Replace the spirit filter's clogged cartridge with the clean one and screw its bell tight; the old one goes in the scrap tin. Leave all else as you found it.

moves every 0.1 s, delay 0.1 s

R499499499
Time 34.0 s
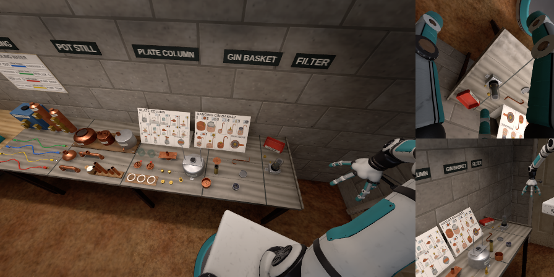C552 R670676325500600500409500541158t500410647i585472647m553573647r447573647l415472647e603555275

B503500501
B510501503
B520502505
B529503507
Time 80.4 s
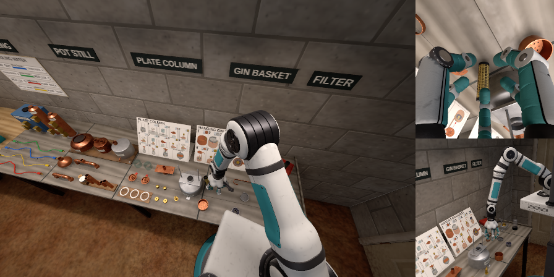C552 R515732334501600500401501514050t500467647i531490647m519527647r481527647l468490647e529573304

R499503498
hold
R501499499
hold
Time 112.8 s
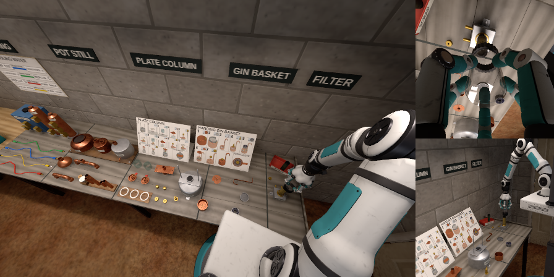C552 R618708330500600500424500435046t500470646i530490646m519526646r482525646l472491646e588558286

R500503500i485506494m490488494r511488493
hold
R500499498501500500500
hold
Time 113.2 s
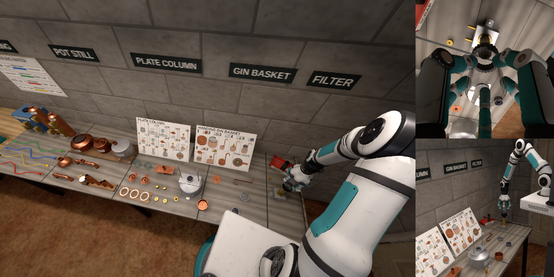C552 R618710331500600500427500432046t500470646i530490646m519526646r482525646l472491646e588560288

R500499499
R500500499
R500504499
R500510500
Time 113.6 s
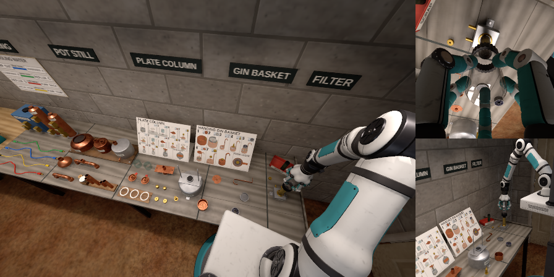C552 R618710331500600501427501432046t500470646i530490646m519526646r482525646l472491646e588560288

R500518500
R500524500
R500526499500500500500
R500525499
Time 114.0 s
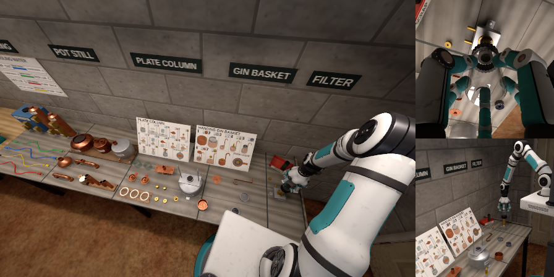C552 R618717332500600500427500432046t500470646i530490646m519526646r482525646l472491646e591565292

R500522499
R500520499
R500518498
R500516499
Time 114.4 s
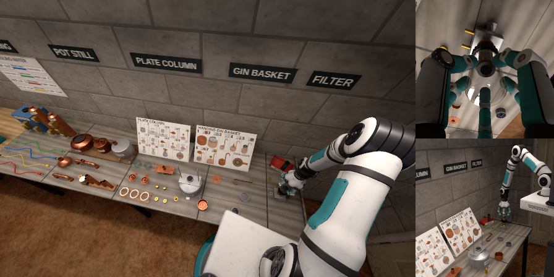C552 R618728332500600500427500432046t500470646i530490646m519526646r482525646l472491646e594572296

R500513499
R500511498
R500508499
R500506499
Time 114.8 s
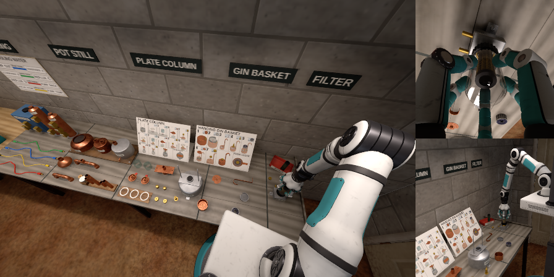C552 R618734331500600500427500432046t500470646i530490646m519526646r482525646l472491646e596577299

R500504500
R500502499
hold
hold
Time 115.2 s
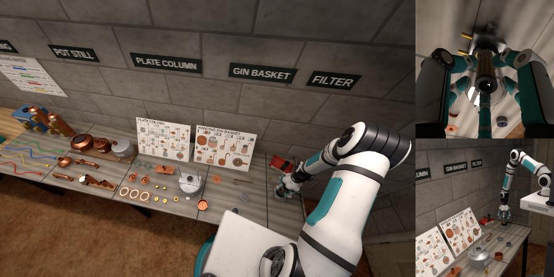C552 R618736332500600500427500432046t500470646i530490646m519526646r482526646l472491646e596579300

R500501499500505500500
R500501499500511500500
R500501499500519500500
R500501499500527500500
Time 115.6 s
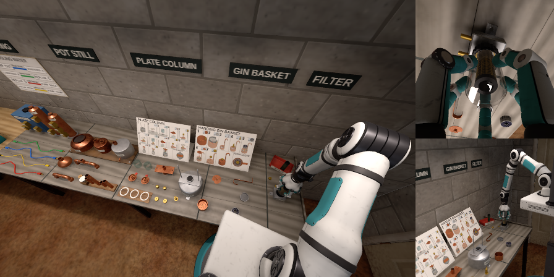C552 R618736332500600500422500438046t500470646i530490646m519526646r482526646l472491646e596579300

R500501499500537500500
R500501499501545500500i486507494m489489494r509487493
R500501498501550500500
R500501498500552500500
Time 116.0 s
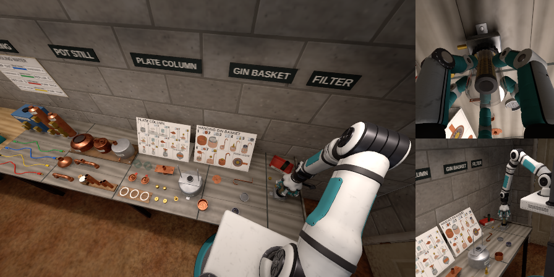C552 R618736332501600500401501485046t500470646i530490646m520526646r483526646l472491646e596579300

R500501498500553501500
R500501498500554500500
R500501498500554500500
R499501499501553500500
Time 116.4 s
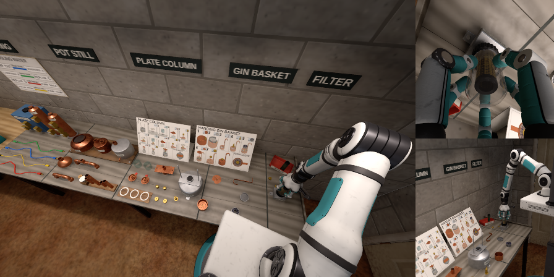C552 R618736331500600500419500559046t500470646i530490646m519526646r482525646l472491646e596579300

R499501499501553500500
R499501499500554500500
R499501499500554500500
R499501499500554500500
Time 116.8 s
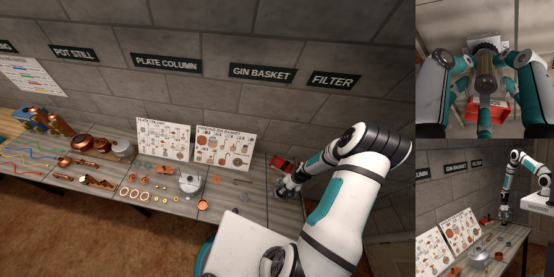C552 R618736331500600500485500599046t500470646i530490646m519526646r482525646l472491646e596579300

R499501499500553500500
R499501499500553500500
R499501499500554500500
R499501499500554500500i485506494r511488494
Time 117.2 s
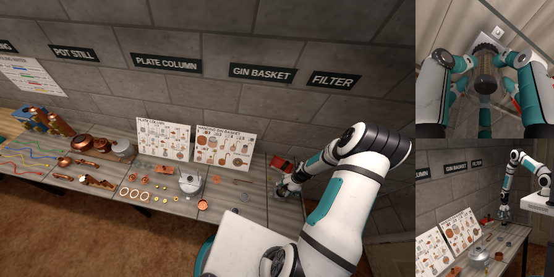C552 R618736331500600500559500581046t500470646i530490646m519526646r482525646l472491646e596579300

R499501499500554500500
R499501499500554499500
R499501499500553499500
R499501500500553500500
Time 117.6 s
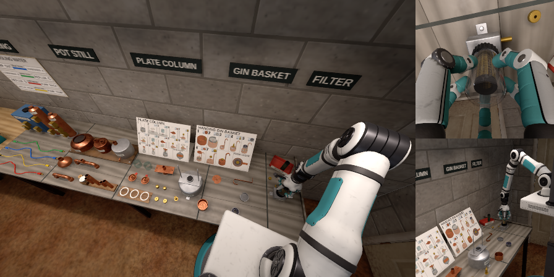C552 R618736331500600500599500514046t500471646i529490646m519526646r482526646l472491646e596579300

R500501500500554500500
R500501499500554500500
R500501499500553500500
R500501499500553500500
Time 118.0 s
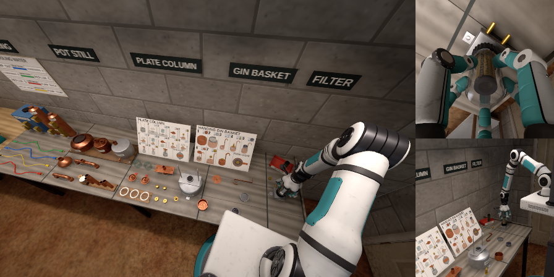C552 R617736331500600500580500439046t500471646i529491646m519526646r482526646l472491646e596579300

R500501499500554500500
R500501499500554500500
R500501499500549500500
R500501499500543500500
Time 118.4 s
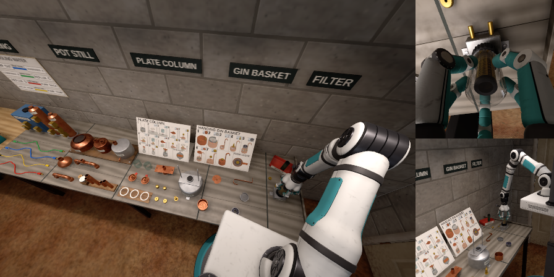C552 R618737332500600500513500401046t500471646i529491646m519526646r482526646l472491646e596579300

R500501499500533500500
R500501499500522500500
R499501499500512500500
hold
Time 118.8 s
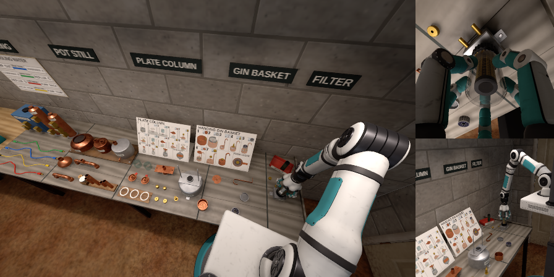C552 R618737332500600500467500406046t500471646i529491646m519526646r482526646l472491646e596580300

hold
R500499499
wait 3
Ri486506494l513504495
R500500499t500504498i493503497m495495497r505494497l506502497
R499501499500499500500t500499500i500500501m500500501r500500501l501500500
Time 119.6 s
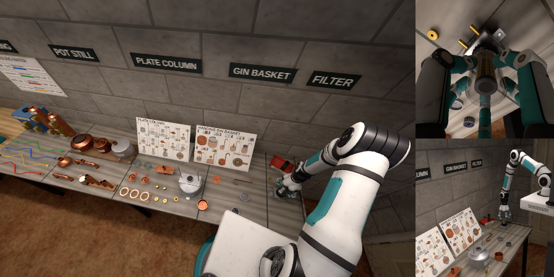C552 R618737332500600500461500408046t500471646i529491646m519526646r482526646l472491646e596579300

R499501499500497500500i501500500m500501500r500501500l499500500
R499501499500494500500t500499500r500501500l499500500
R500501498500487500500t500499500i500500499m500500499r500501500l499500500
R500500498500479500500t500498500i501499500m501501500r499501500l498500500
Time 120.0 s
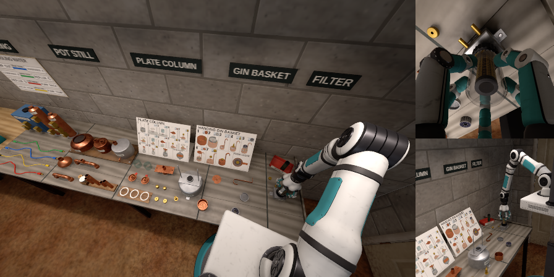C552 R618737332500600500467500405050t500469646i532491647m520528646r481528647l470491646e596580300

R500499498500467501500t500496500i504498500m503503500r497504500l496499500
R500499499500456501500t500496500r498503500l496499500
R501499499501450500500m502502500
R500499499501448500500t500498500m500499500r499500500l498499500
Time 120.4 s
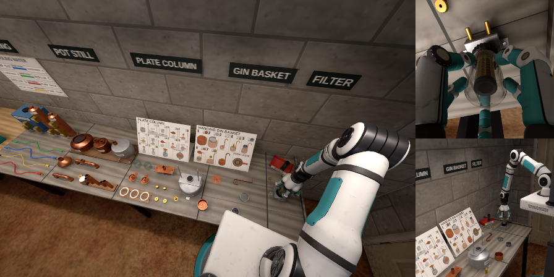C552 R618737331500600500521500402058t500465646i535489647m522531646r479530647l467490647e596580300

R500498498500447500500
R500499498500446500500
R500499499500447500500
R500499499500447500500
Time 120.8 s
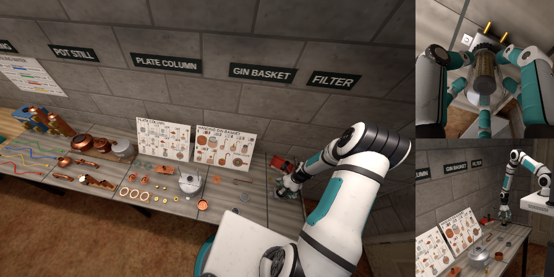C552 R618737331500600500579500439058t500463646i536489647m522530646r478530647l465489647e596579300

R500499499500447500500
R500500499500447500500
R500499499500446500500
R500499499500446500500
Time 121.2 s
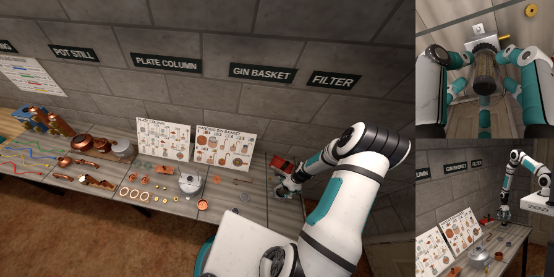C552 R618737331500600500597500523058t500463646i536489647m522529646r478530647l465489647e596579300

R500499499500447500500
R500500499500447500500
R501499499500446500500
R501499499500446500500
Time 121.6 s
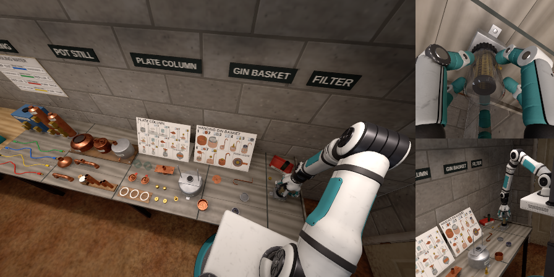C552 R618737331500600500551500586058t500463646i536489647m522529646r478530647l465489647e596579300

R500499499500447500500
R499500499500447500500
R500499499500447500500
R500499499500447500500
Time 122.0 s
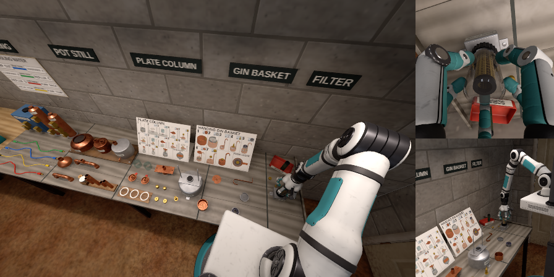C552 R618737331500600500474500597058t500463646i536489647m522529646r478530647l465489647e596579300

R500499499500448500500
R500499499500449500500
R500499499500449500500
R500499499500449500500
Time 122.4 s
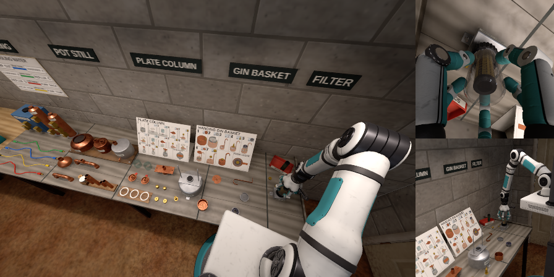C552 R618737331500600500414500551058t500463646i536489647m522529646r478530647l465489647e596579300

R500500499500449500500
R500500499500449500500
R500499499500450500500
R500499499501453500500
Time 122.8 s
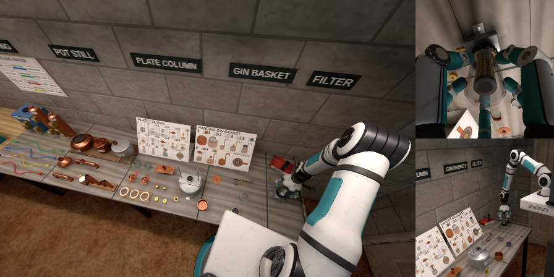C552 R618737331500600500403500477058t500463646i536489647m522529646r478530647l465489647e596580300

R500499499501461500500
R500499498500472500500
R500499499500484500500
R500499499500493500500
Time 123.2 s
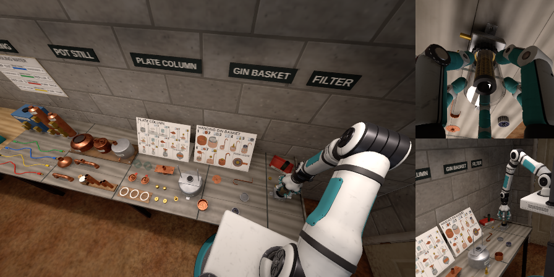C552 R618737331500600500427500432058t500463646i536489647m522529646r478530647l465489647e596579300

hold
hold
R500499499500502500500t500501500i498500500m499499500r502498500l502500500
R500499499500503500500t500504500i495501500m497497500r504495500l505501500
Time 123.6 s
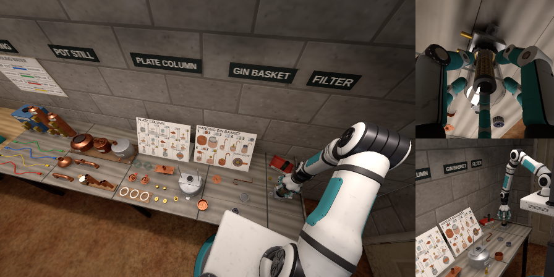C552 R618737331500600500429500430058t500463646i536489647m522529646r478530647l465489647e596579300

R500500499501506500500
R500500499501511500500t500504500i495502500m497496500r503495499l505502500
R500499499500521500500t500504500i495502500m498496500r504495499l505502500
R500499499500532500500t500499500i500501500m497496500r500499500l501500500
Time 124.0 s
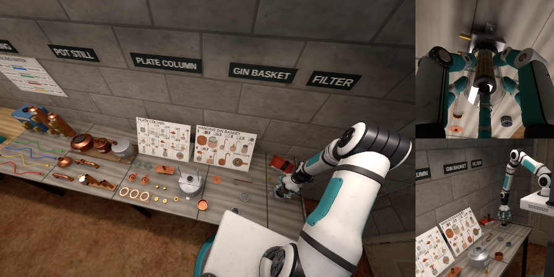C552 R618737331500600500420500440049t500467647i531489647m519527647r482526647l470490647e597579300

R500499499500542500500t500503499i494502498m497496498r503494498l506501498
R500499499500549500500t500507497i488504495m493491495r507489495l511503495
R501500499500551500500t500512495i484506492m491488493r510486492l516505492
R501499499500552500500i485506493
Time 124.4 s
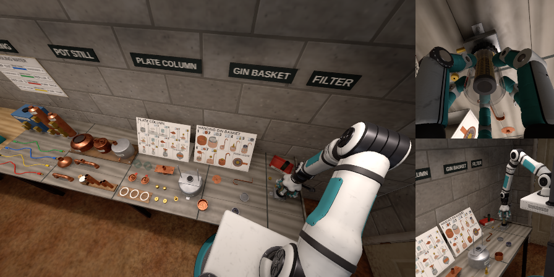C552 R618737331500600500400500500046t500468646i530489647m518525646r482525647l471490647e596579300

R500499499500552500500t500510496r509487493
R500499499500552500500l515504494
R500499499500552500500
R500499499500552500500
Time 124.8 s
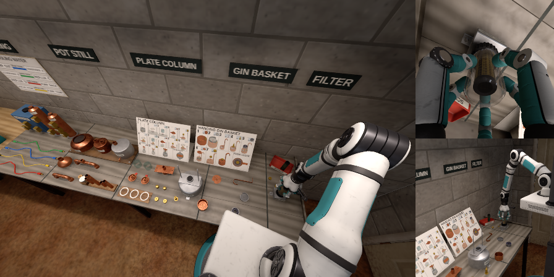C552 R618737331500600500429500570046t500469646i530489646m518525646r483525646l471491646e596580300

R500499499500552500500
R500499499500552500500
R500499499500552500500
R500499499500552500500
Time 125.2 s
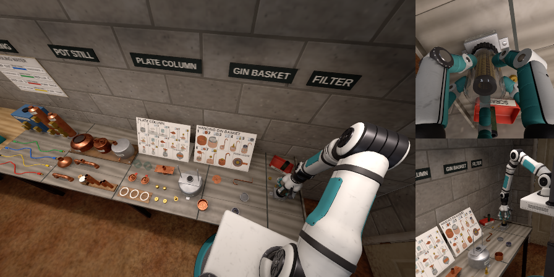C552 R618737331500600500498500600046t500469646i529489646m518525646r483525646l471491646e596580300

R500499499500552500500
R500499499500552500500
R500499499500552500500
R500499499500552500500
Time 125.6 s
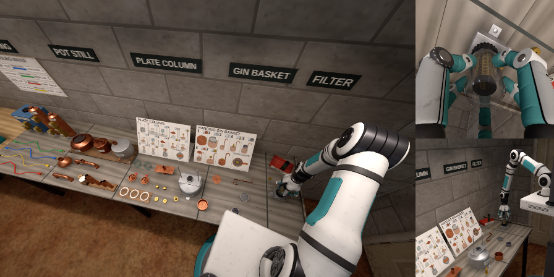C552 R618737331500600499569500573046t500469646i529489646m518525646r483525646l471491646e596580300

R500499499501552500500
R500499499501552500500
R499499499500552500500i486507493l515503493
R500499500500552500500
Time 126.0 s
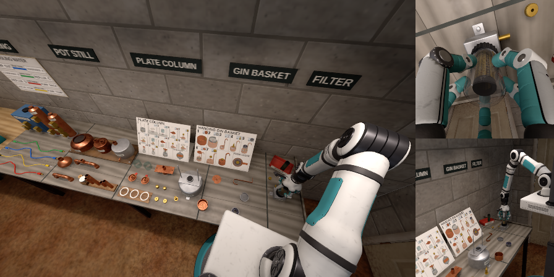C552 R618737331500600500600500503046t500469646i529489646m518525646r483525646l471491646e597580300

R500499500500552500500
R500498500500552500500
R500498500500552500500
R500499500500552500500
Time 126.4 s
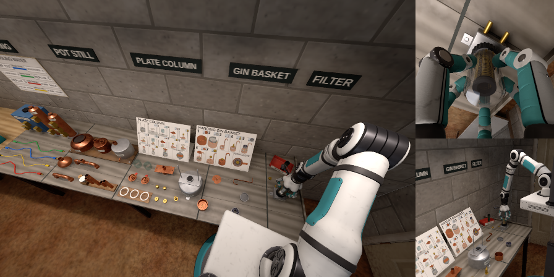C552 R618737331499600500574500432046t500469646i529490646m518525646r482525646l471490646e597580300

R500499499500552499500
R500498499500552499500
R500499500501549500500
R500499500501543500500
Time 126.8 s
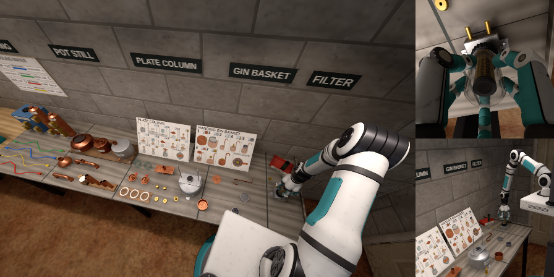C552 R618737331500600500515500401046t500469646i530490646m518525646r482525646l471490646e597580300

R500498499500533500500
R500498499500523500500
R500498499500514500500
hold
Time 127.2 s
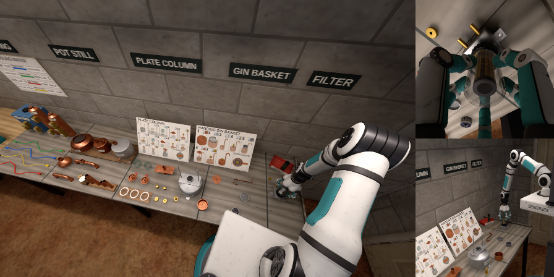C552 R618737331500600500462500408046t500469646i530490646m518525646r482525646l471490646e597580300

hold
Ri485506494m492488494l514504494
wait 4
Rt500507498i490504496m494491496r507491496l510503496
R500497499500499500500t500502499i497501499m498497499r502497499l503501499
R500497499500497500500t500499500i501500500m500501500r500501500l499500500
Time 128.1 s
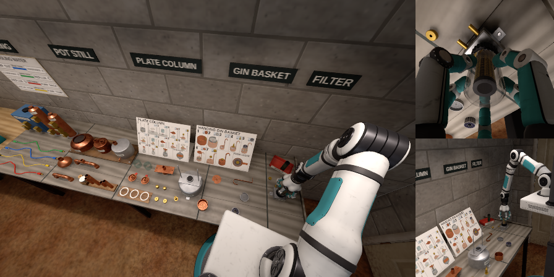C552 R618737331500600500460500408046t500469646i530490646m518525646r482525646l471490646e597580300

R500498499500494500500
R500498499500487500500t500499500i501500500m501500500r500501500
R500499499500478500500m501500500l499500500
R500499499500466500500t500497500i503499500m502502500r499502500l497499500
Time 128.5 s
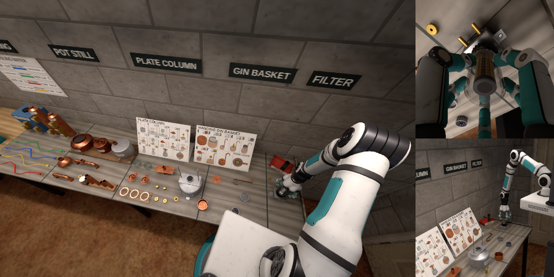C552 R618737331500600500470500405050t500467646i532490647m518527647r481526647l469490646e597580300

R500499499500457500500m502502499r498503499
R500499499500451500500r499502499
R500500499500448500500m501501500r498502500l498499500
R500500499500446500500t500499500m501501501
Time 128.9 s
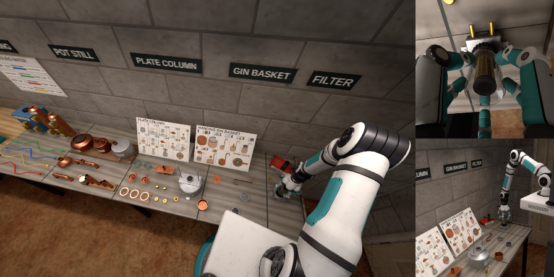C552 R618737331500600500538500408055t500464646i534489647m520529646r480529646l467489646e596579300

R500499499500446501500
R500499499500447501500i501500500l499500500
R501499499501447500500
R500499499501446500500
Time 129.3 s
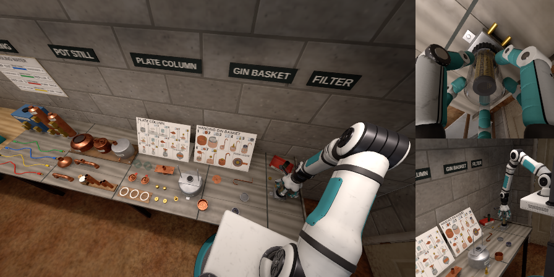C552 R618737331500600500593500463057t500464646i535489647m521530647r479529647l465488647e596580300

R500499499500446500500
R500499499500447500500
R500499499500447500500
R500499499500447500500
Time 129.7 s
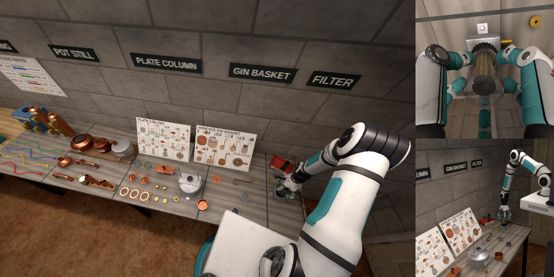C552 R618737331500600500595500532057t500464646i535489647m521530647r478529647l465488647e596580300

R500499499500446500500
R500500499500446500500
R500500499500447500500
R500499499500447500500
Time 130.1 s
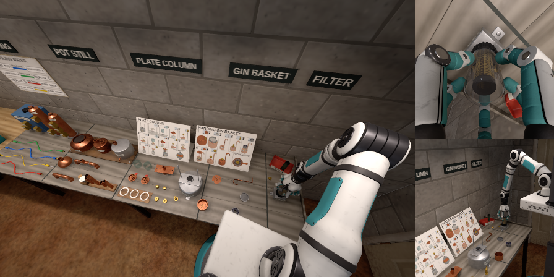C552 R618737331500600500533500594057t500464646i535489647m521530647r478529647l465488647e596580300

R500499499500447500500
R500499498500447500500
R500499499500447500500
R500499499500447500500
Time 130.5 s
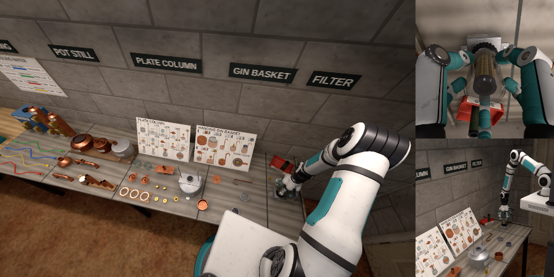C552 R618737331500600500456500590057t500464646i535489647m521530647r478529647l465488647e597580300

R500499499500448500500
R500499499500449500500
R500499499500449500500
R500499499500449500500
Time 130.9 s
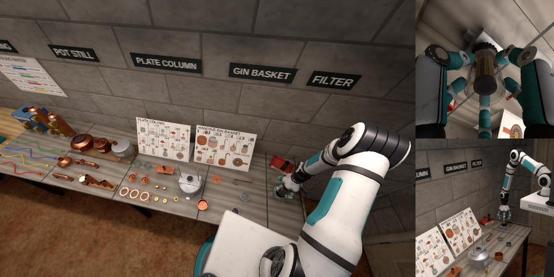C552 R618737331500600500409500542057t500464646i535489647m521530647r478529647l465488647e596580300

R500499499501449500500
R500499499501451500500
R500499499500454500500
R500500499500461500500
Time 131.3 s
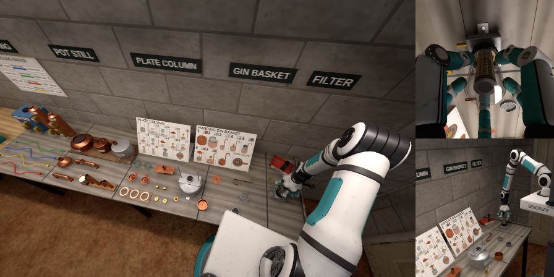C552 R618737331500600500408500461057t500464646i535489647m521530647r478529647l465488647e597579300

R500500499500472500500
R500499498500483500500
hold
R500499499
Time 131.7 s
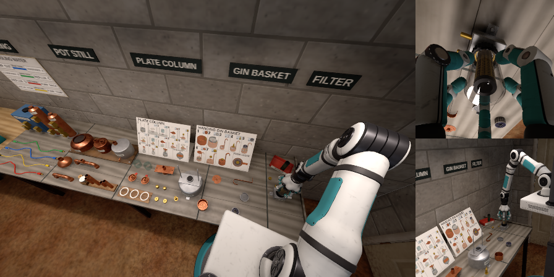C552 R618737331500600500428500431057t500464646i535489647m521530647r478529647l465488647e596580300

hold
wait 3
R500500499
hold
R500500499
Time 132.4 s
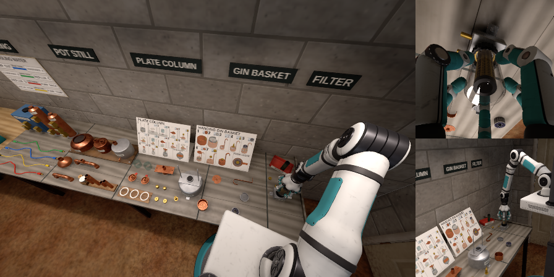C552 R618737331500600500428500430057t500464646i535489647m521530647r478529647l465488647e597580300

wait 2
Rt500501500i498500500m499498500r501498500l501501500
R500499499500502500500t500504500i495501500m497495500r503496500l505502500
R500499499500506500500
R500499499500511500500t500504500i495502500m497496500r503496500l505501500
R500499499501521500500t500504500i495502500m497495500r503496500l505501500
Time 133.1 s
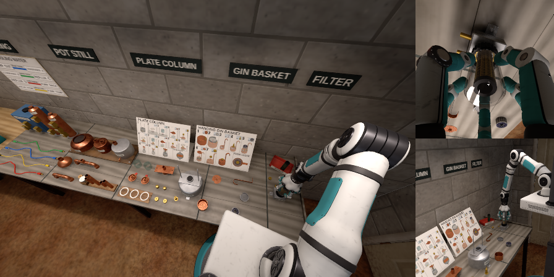C552 R618737331500600500427500432052t500466646i533489647m520527647r480527647l467490647e597580300

R500499499501532500500t500501500i498501499m499499499r501499499l501500499
R500500499500542500500t500504498i493503497m495494497r504494497l507502497
R500500499500548500500t500508496i487504494m491489494r508489494l512504494
R500499499500551500500t500511496i484505493m489487493r510486493l516505494
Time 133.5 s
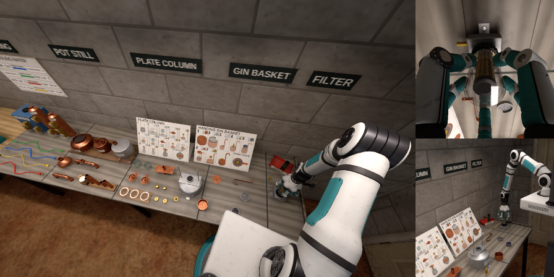C552 R618737331500600500404500472048t500468647i530490647m519525647r482526647l470490646e597580300

R500499499500552500500t500510496m490487493l515504494
R500499499500552500500
R500499499500552500500r508487494
R500499499500552500500
